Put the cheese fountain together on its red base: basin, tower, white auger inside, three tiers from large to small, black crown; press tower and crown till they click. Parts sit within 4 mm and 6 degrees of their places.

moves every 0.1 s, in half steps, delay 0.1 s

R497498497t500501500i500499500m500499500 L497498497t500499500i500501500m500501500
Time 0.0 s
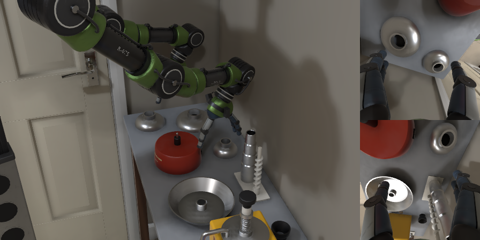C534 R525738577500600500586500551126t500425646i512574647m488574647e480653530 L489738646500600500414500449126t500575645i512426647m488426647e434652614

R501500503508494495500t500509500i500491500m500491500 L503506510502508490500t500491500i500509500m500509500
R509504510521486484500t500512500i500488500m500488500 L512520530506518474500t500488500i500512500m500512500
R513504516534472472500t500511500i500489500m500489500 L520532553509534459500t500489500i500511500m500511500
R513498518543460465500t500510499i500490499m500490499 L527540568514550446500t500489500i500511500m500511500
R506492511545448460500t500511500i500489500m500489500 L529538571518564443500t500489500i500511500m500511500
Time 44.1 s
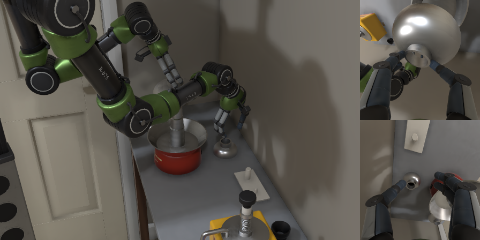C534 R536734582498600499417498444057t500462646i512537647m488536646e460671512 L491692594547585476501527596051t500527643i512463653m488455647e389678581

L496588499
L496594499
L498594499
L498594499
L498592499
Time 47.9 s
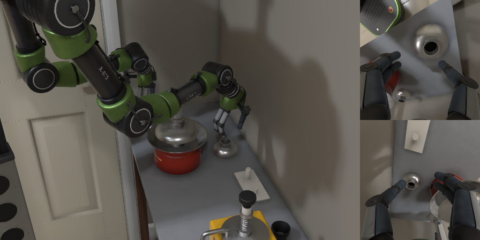C534 R536733582498600499417498444057t500462646i512537647m488536646e460671512 L463748646503600493528506596077t500547645i512453647m488453647e385679585

L497520518507504505500
hold
hold
hold
hold
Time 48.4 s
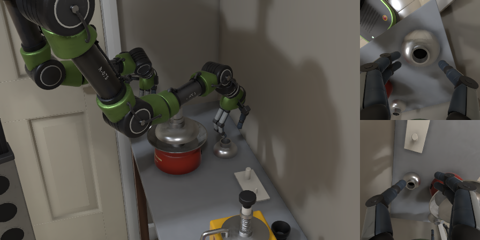C534 R535733582498600499417498444057t500462646i512537647m488536646e460671512 L462753652498600498532503595077t500547645i512453647m488453647e388678588

hold
L499518497t500495500i500505500m500504500
L499534497499500497500
L499548497t500495500m500504500
L498548499t500495500i500505500m500505500
L500536500t500495500i500505500m500505500
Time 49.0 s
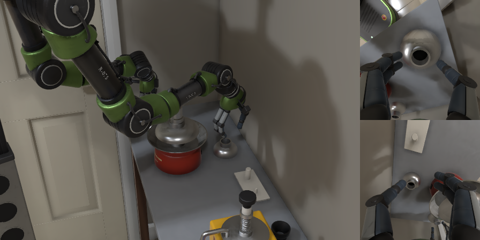C534 R535733582498600499417498444057t500462646i512537647m488536646e460671512 L462759652499600497532503595068t500543645i512457647m488457647e389678589

Lt500495500i500505500m500505500
Lt500495500i500505500m500505500
Lt500495500i500505500m500505500
Lt500495500i500505500m500505500
Lt500495500i500505500m500505500
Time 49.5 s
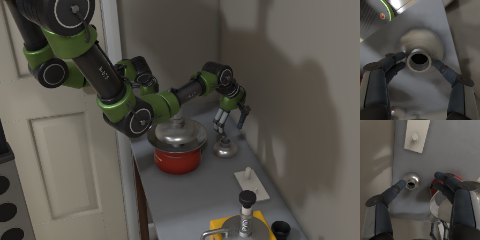C534 R535733582498600499417498444057t500462646i512537647m488536646e460671512 L462762652500600497532503595056t500536646i512464647m488463647e390678589

Lt500495500i500505500m500505500
Lt500495500i500505500m500506500
Lt500495500i500506500m500506500
Lt500499500i500502500m500506500
Lt500496499i500503499m500503499
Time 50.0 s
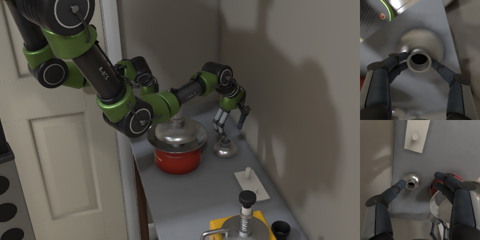C534 R535733582498600499417498444057t500462646i512537647m488536646e460671512 L462762652500600497532503595043t500530646i512470647m488470647e390678589

Lt500488497i500509498m500508498
Lt500481494i500514496m500513496
Lt500479493i500516496m500515496
Lm500516496
Li500517496
L499494497
L499478497
L499454497
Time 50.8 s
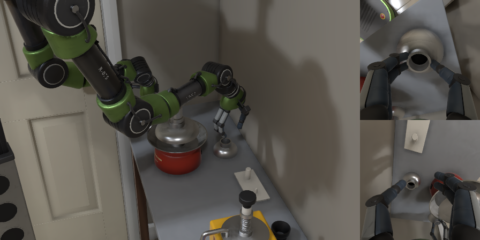C534 R535733582498600499417498444057t500462646i512537647m488536646e460671512 L462762652500600497532503595040t500528645i512470647m488471647e390678589

L499420497500504500500
L500390496500508500500
L502368490500512500500
L504358484500512500500
L507356475500514500500
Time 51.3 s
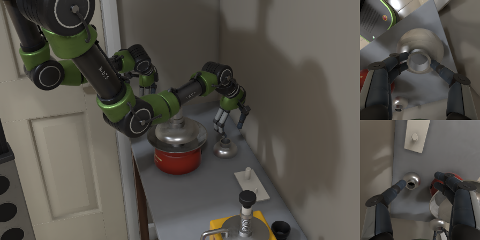C534 R535733582498600499417498444057t500462646i512537647m488536646e460671512 L463745651500600498535502594040t500528645i512470647m488471647e386678586

L512354468500514500500
L518358460500514500500
L521362450499514502500
L525368439499514502500
L530374428499514502500
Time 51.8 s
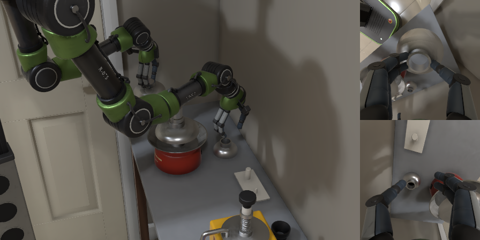C534 R535733582498600498417498444057t500462646i512537647m488536646e460671512 L465720646500600498543502590040t500528645i512470647m488471647e386679586

L537382416500514500500
L542390407500514500500
L546402398500512500500
L549412390498512499500
L551424383498512499500
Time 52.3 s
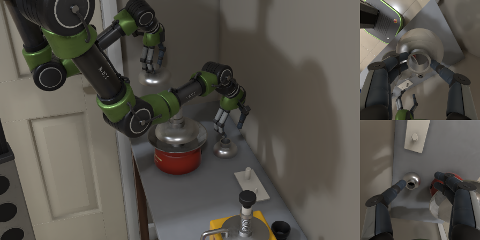C534 R535733582498600499417498444057t500462646i512537647m488536646e460671512 L473698630499600499551502586040t500528645i512470647m488471647e391678586

L553432379498514499500
L554438375500514500500
L557448374499514502500
L553466379499512502500
L549486390497512501500
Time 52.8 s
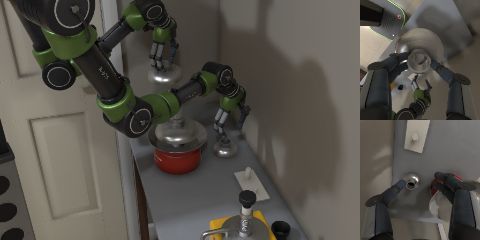C534 R535733582498600498417498444057t500462646i512537647m488536646e460671512 L483685608499600499558502581040t500528645i512470647m488471647e402676584

L534510417498510499500
L523528447
L511528472
L502518488500502500500
hold
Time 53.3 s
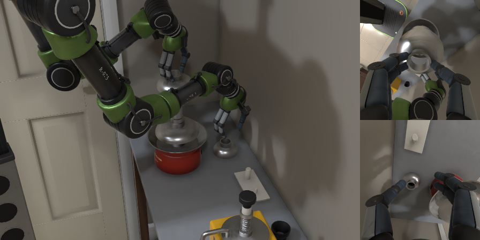C534 R536733582498600499417498444057t500462646i512537647m488536646e460671512 L491686592498600498563502578040t500528645i512470647m488471647e406674580

hold
hold
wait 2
L498504499498500499500
L498512499496500499500
L498534499
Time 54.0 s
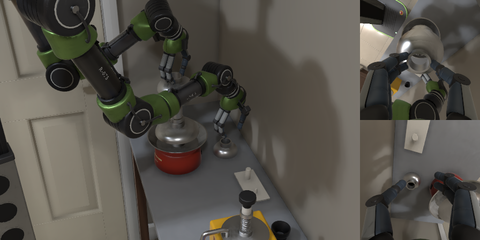C534 R535733582498600499417498444057t500462646i512537647m488536646e460671512 L491688592498600498563502577040t500528645i512470647m488471647e406675580

L498554499
L496578499
L496592499
L496600499
L496602499
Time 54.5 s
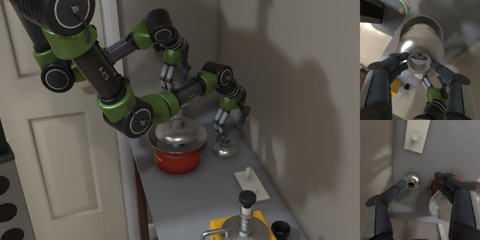C534 R535733582498600499417498444057t500462646i512537647m488536646e460671512 L491698592498600497563503577040t500528645i512470647m488471647e401676580

L498592499
L498578499
L498562499
L498550499
L496534499
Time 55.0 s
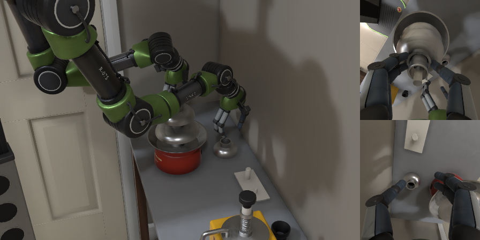C534 R535733582498600499417498444057t500462646i512537647m488536646e460671512 L491717592498600497563504577040t500528645i512470647m488471647e395677580

hold
hold
hold
hold
L499498497t500491498i500509498m500509498
Lt500499500i500501500m500501500
